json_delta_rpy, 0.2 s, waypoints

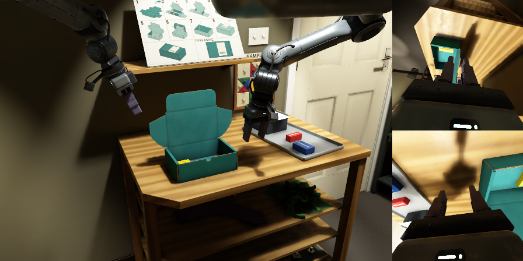R 373 -171 904, 24 1 -97, -3 100 0, 55. L 473 216 1033, -1 -36 -93, 100 -2 0, 22. Base. Camera -427 384 1308, 86 -36 -37, -40 -92 -3

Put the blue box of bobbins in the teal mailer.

{"right": {"position": {"x": -10.6, "y": -63.8, "z": -6.0}, "rotation": {"roll": -0.1, "pitch": 0.3, "yaw": -3.6}}, "left": {"position": {"x": -0.9, "y": -0.2, "z": 0.1}, "rotation": {"roll": 0.3, "pitch": -0.1, "yaw": 0.7}}, "base": {"forward": 0.1, "left": 0.1, "turn_left": 0.0}}
